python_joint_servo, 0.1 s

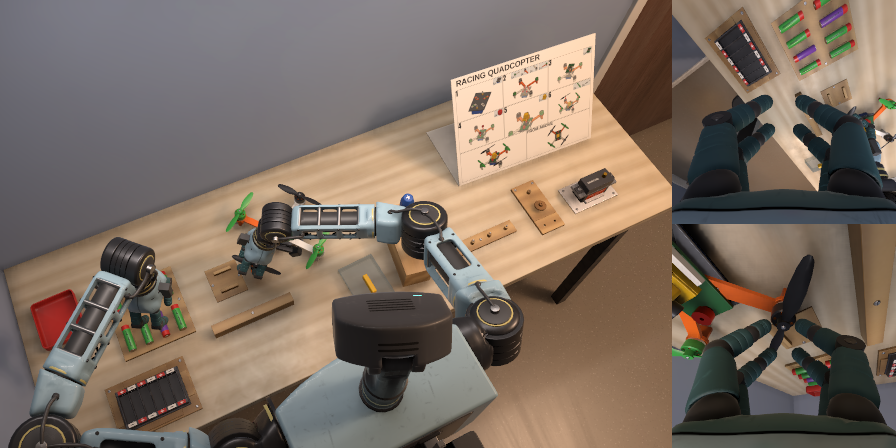R joints 70 11 -86 73 -110 64 93, 533 58 72, 17 29 -94, -86 51 0, 23, tips 18 -21 131, 19 19 131, -19 17 131, -19 -16 131. L joints 122 67 -111 115 -76 92 16, 422 281 270, 0 0 -100, 86 -50 0, 22, tips 19 19 131, 19 -19 131, -19 -18 131, -19 19 131. Torso joints 726. Base. Camera -132 202 1477, 42 -23 -88, -44 -90 3
right.servo_j([1.220, 0.196, -1.509, 1.276, -1.921, 1.114, 1.632])
right.gripper.move(0.023)
right.move_thumb(0.018, -0.021, 0.131)
right.move_index(0.019, 0.019, 0.131)
right.move_middle(-0.019, 0.017, 0.131)
right.move_ring(-0.019, -0.016, 0.131)
left.servo_j([2.122, 1.174, -1.946, 2.010, -1.332, 1.605, 0.276])
left.gripper.move(0.022)
left.move_thumb(0.019, 0.019, 0.131)
left.move_index(0.019, -0.019, 0.131)
left.move_middle(-0.019, -0.018, 0.131)
left.move_ring(-0.019, 0.019, 0.131)
torso.move(0.726)
base.move(0.000, 0.000, 0.000)

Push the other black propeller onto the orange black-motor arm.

right.gripper.move(0.022)
right.move_thumb(0.018, -0.019, 0.131)
right.move_middle(-0.019, 0.018, 0.131)
right.move_ring(-0.019, -0.018, 0.131)
